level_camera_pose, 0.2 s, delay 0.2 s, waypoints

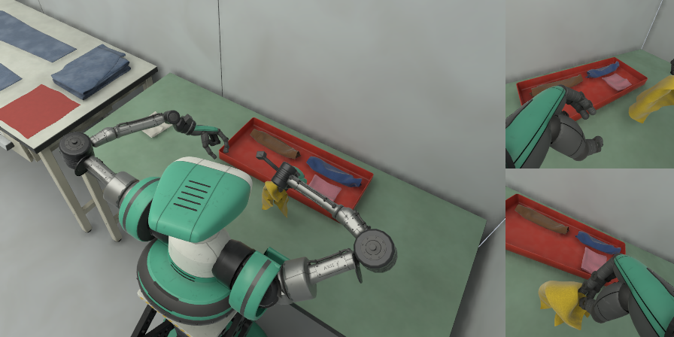R 134 1041 820, -19 98 11, 67 5 74, 0, tips 15 33 124, 24 47 125, 6 48 126, -10 43 56, -22 42 51. L -97 1054 991, 43 75 -51, -77 1 -63, 36, tips 15 -21 124, 23 -72 125, 6 -73 125, -10 -41 66, -21 -39 60. Base. Camera 1274, 2 76 65, 100 -3 0
R534760455481598511567505574000t500500500i500500500m500500500r500500500l500500500 L476764498543575449423501437036t500500500i500500500m500500500r500500500l500500500 B500500500

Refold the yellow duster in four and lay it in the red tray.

R534765453479597508554504584000t505538481i493481491m498482488l501499501 L471765500536580451419500441035m500501500
